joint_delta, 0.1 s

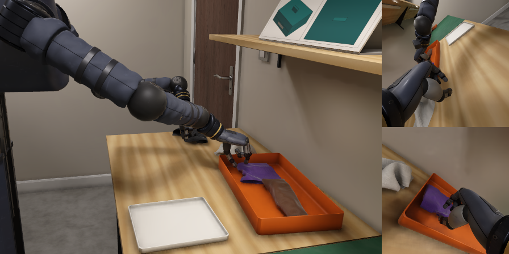R joints 58 18 -89 69 8 -56 87, 673 -72 56, 25 -2 -97, 96 -8 25, 12, tips 15 28 124, 15 66 125, 7 44 74, -10 41 66, -21 39 59. L joints 28 27 -25 80 79 -77 -69, 526 144 85, 2 -20 -98, -11 97 -20, 10, tips 15 -29 124, 15 -65 125, 6 -44 74, -10 -40 66, -22 -39 60. Torso joints 792. Base. Camera 265 -1173 520, 20 94 -28, 98 -20 2

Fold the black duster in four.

R514513509531536482471501t500500500i500500500m500500499r500499500l500500499 L500500500500500500500499t500500500i500500500m500500499r500500500l500500500 B500500500
